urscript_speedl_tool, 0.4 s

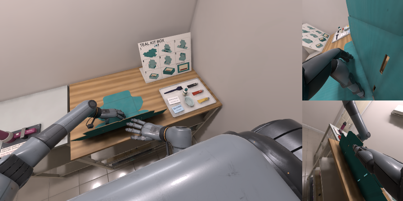R -32 624 190, -25 96 11, -88 -27 39, 28, tips 58 103 74, 33 142 97, 6 152 101, -22 144 97. L -228 745 318, 14 98 -14, -89 6 -46, 96, tips 17 13 122, 29 -105 124, 6 -107 125, -18 -107 121. Base. Camera 1613, 0 84 55, 100 0 0

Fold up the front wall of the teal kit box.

speedl(in_tool([0.018, -0.026, 0.014, -0.03, 0.02, -0.04]), a=5) # right
rq_move(181) # right
set_thumb([0.000, 0.000, 0.000]) # right
set_index([0.000, 0.000, 0.000]) # right
set_middle([0.000, 0.000, 0.000]) # right
set_ring([0.000, 0.000, 0.000]) # right
speedl(in_tool([0.000, 0.000, 0.000, 0.00, 0.00, 0.00]), a=5) # left
rq_move(0) # left
set_thumb([0.000, 0.000, 0.000]) # left
set_index([0.000, 0.000, 0.000]) # left
set_middle([0.000, -0.002, -0.002]) # left
set_ring([0.000, 0.000, 0.000]) # left
set_base([0.000, 0.000, 0.000])
